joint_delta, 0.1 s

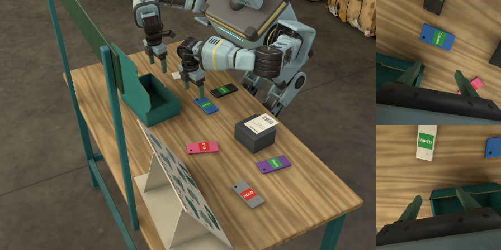R joints 142 32 -99 103 -71 89 -112, 486 -131 125, -8 -1 -100, -2 100 -1, 84. L joints 144 31 -102 102 112 -88 69, 483 126 124, -10 1 -100, -1 100 1, 84. Torso joints 316. Base. Camera 1362 1290 1172, -45 -62 -64, -80 60 -3

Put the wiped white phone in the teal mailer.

R498500499497499499497500 L499497499496499500498500 B453501550
